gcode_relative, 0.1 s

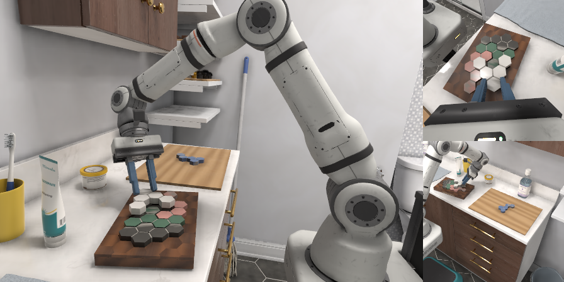R 517 -4 957, -37 46 -81, 78 62 0, 29. Camera 306 523 1213, 12 -96 -24, -99 -14 6

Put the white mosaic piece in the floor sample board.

G91 G1 X0.2 Y0.2 Z-2.1 A0.0 B0.0 C0.0 S19.4
